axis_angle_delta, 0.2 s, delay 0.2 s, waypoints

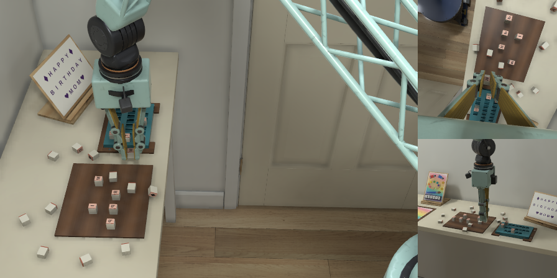R 602 -519 74, 1 -1 -100, 100 7 1, 17. Base. Camera 406 424 1035, 1 -71 -70, -100 -2 1

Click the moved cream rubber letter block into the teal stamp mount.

position: -0.8 -4.4 -0.1; rotation: 0.60 0.38 -0.70 0.4; gripper: 1.0
base: -0.1 0.0 0.0
